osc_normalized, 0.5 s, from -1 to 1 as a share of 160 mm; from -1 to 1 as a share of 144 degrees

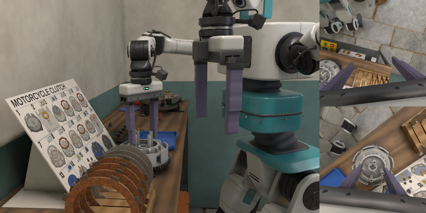R 467 35 922, 0 0 -100, 92 39 0, 71. L 383 350 1044, 0 0 -100, 0 100 0, 128. Base. Camera 657 900 1196, -27 -94 -20, -96 28 -2

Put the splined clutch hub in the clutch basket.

[0.004, 0.000, -0.008, 0.000, 0.000, 0.000, 0.05, 0.000, 0.000, 0.000, 0.000, 0.000, 0.000, -1.00, 0.000, 0.000, 0.000]
